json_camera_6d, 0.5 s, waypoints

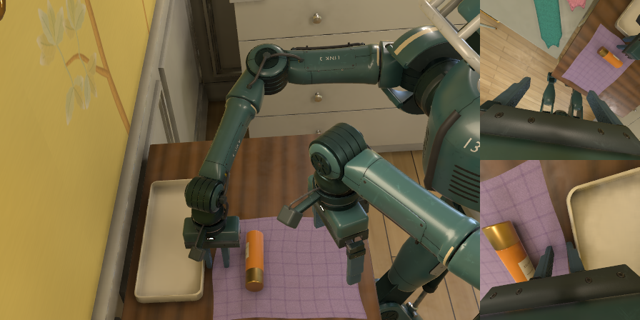R -47 215 1351, 9 71 69, -99 4 9, 26. L 151 137 996, 10 71 69, -33 -64 70, 110. Base. Camera 1103, -10 -71 -69
{"right": {"position": [-0.047, 0.215, 1.351], "rotation": [-0.038, 0.699, -0.714, -0.995, 0.040, 0.092], "gripper": 0.026}, "left": {"position": [0.151, 0.137, 0.996], "rotation": [-0.940, 0.294, -0.173, -0.327, -0.636, 0.699], "gripper": 0.110}, "base": [0.000, 0.000, 0.000]}

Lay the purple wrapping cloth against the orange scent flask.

{"right": {"position": [-0.044, 0.219, 1.354], "rotation": [-0.028, 0.697, -0.717, -0.995, 0.050, 0.088], "gripper": 0.026}, "left": {"position": [0.151, 0.137, 0.996], "rotation": [-0.940, 0.294, -0.173, -0.327, -0.636, 0.699], "gripper": 0.110}, "base": [0.000, 0.000, 0.000]}
